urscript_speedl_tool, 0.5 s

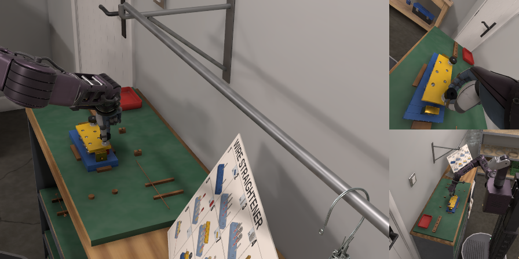R -220 744 1337, 0 100 0, -8 0 100, 22, tips 13 21 104, 20 55 105, 6 56 105, -8 35 47, -18 35 43. Base. Camera 841, 1 47 88, 100 -3 0

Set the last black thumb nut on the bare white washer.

speedl(in_tool([0.000, -0.001, 0.009, 0.00, 0.00, 0.00]), a=5)
rq_move(232)
set_thumb([0.000, 0.000, 0.000])
set_index([0.000, 0.000, 0.000])
set_middle([0.000, 0.000, 0.000])
set_ring([-0.002, 0.003, -0.003])
set_little([0.000, 0.000, 0.000])
set_base([0.000, 0.000, 0.000])
